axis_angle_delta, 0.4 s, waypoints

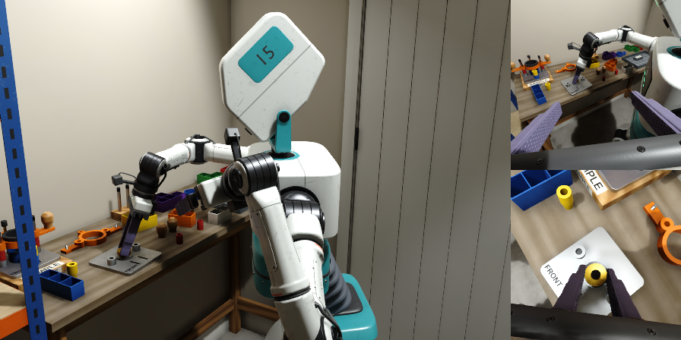R 501 -119 877, 35 9 -93, 26 -97 0, 38. L 237 232 1148, 32 -83 -46, -89 -43 16, 128. Base. Camera 199 1270 1515, -5 -96 -28, -100 5 0

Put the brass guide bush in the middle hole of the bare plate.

right position: 0.0 0.0 -0.4; rotation: -0.56 0.79 0.24 0.3; gripper: 0.0
left position: 0.0 0.0 0.0
base: 0.0 0.0 0.0
